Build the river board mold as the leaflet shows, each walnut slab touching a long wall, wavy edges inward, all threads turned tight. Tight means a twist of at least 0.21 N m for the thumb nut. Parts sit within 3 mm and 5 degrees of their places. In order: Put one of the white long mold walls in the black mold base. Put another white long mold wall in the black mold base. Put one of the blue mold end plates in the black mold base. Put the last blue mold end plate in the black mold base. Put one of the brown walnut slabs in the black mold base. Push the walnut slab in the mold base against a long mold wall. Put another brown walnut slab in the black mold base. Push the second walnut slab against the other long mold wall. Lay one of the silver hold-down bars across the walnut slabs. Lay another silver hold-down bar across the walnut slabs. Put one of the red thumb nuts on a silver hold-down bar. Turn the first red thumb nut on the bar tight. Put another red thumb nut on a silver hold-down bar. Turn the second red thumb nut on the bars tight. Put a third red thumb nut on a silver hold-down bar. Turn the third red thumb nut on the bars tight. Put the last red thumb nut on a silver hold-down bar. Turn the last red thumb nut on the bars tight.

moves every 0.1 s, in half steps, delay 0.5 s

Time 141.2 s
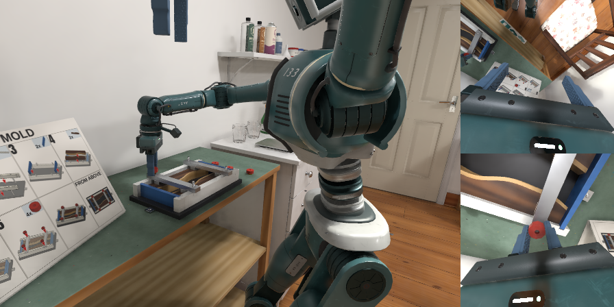C516 R443584484500600500477500403029e497526534 L478489371500600499494499400110e532455322

R499498498500612500500
R499498498500610500500
R497498497500610500500
R497498497499612502500
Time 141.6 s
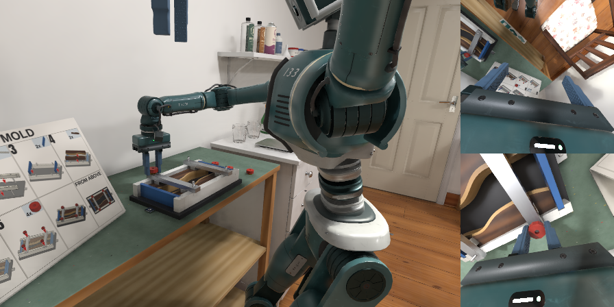C516 R443584484500600500417501444029e498527534 L478489372500600499494499400110e532455322

R497498497499610502500e500500500
R497498497499610502500
R497498497502612501500
R496498499502612501500
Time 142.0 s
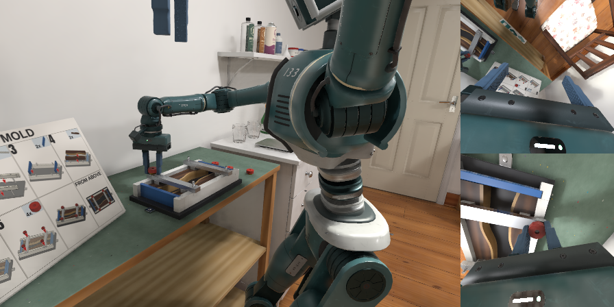C516 R443585484501600500403501525029e498529534 L479489372500600499494499400110e532455322

R494498498501610502500
R494498498501610502500
R494498498502612501500
R496498499502612501500
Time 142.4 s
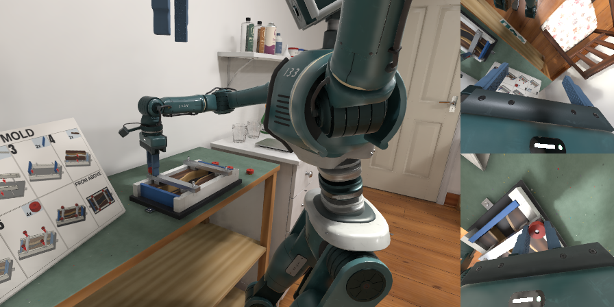C516 R444585484501600500464500593029e498531533 L479489372500600499494499400110e532455322

R496498501502612501500
R496498501502612501500
R496498501500610500500
R496498501500610500500
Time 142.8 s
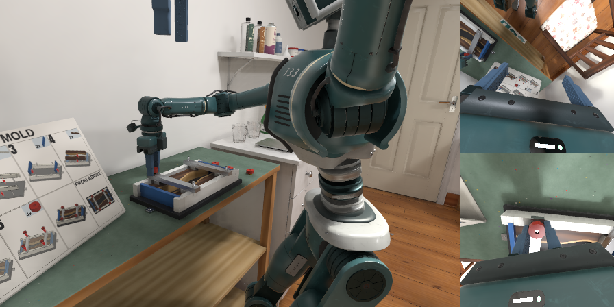C516 R444585483501600500536500593029e499533533 L479489372500600499494499400110e532455322

R496498501500612500500
R498498501500604500500
R498498499500564500500
R498498499500524500500
